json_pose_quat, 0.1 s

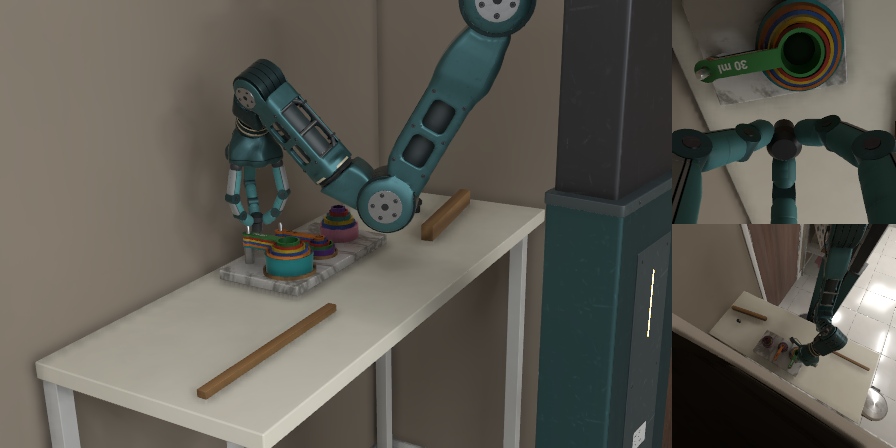R 450 141 135, 2 0 -100, -83 55 -1, 18, tips 0 -17 152, 15 9 152, -16 9 152. Base. Camera -588 1151 590, 62 -72 -31, -77 -64 -3
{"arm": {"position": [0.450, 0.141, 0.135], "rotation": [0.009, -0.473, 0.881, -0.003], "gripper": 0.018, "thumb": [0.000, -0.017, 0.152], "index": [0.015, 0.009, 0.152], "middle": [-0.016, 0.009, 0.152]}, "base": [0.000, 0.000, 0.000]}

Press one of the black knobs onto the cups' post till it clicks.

{"arm": {"position": [0.494, 0.114, 0.135], "rotation": [0.001, -0.458, 0.889, 0.000], "gripper": 0.003, "thumb": [0.000, 0.008, 0.137], "index": [-0.016, -0.009, 0.127], "middle": [0.016, -0.009, 0.127]}}
